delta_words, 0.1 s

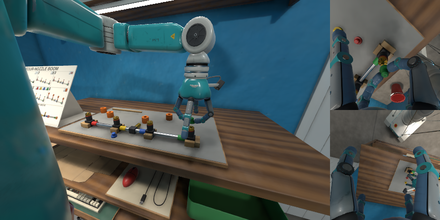R 264 -125 124, 0 100 0, -68 0 73, 126, tips 0 -73 123, 72 0 123, 0 72 123, -72 0 123. L 79 141 299, -1 100 1, 91 1 -40, 15, tips 0 14 111, 87 0 116, 0 -14 111, -82 0 119. Base. Head 47 19. Camera 235, 0 33 95, 100 0 0

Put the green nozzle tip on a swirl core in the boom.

R right 0 tipaway 0 L down 1 away 1 close 14t500495497i500500500m500506496r500500500 B500500500
